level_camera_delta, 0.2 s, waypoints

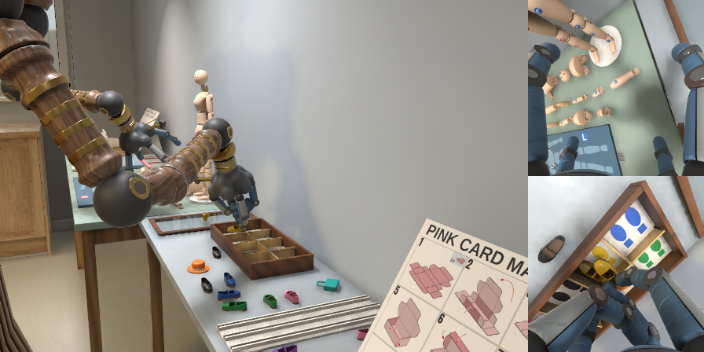R -64 424 1356, 21 95 25, 89 -29 35, 0, tips 0 34 114, 11 1 175, 0 -8 139, -11 -1 176. L -385 319 1734, 38 78 49, 70 10 -70, 195, tips 0 110 179, 110 0 179, 0 -110 179, -110 0 179. Base. Camera 500, 0 21 98, 100 0 0

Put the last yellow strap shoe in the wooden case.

R499507501500499500500t500499506i485499490m500493489r515501490 L500500500500500500500 B500500500
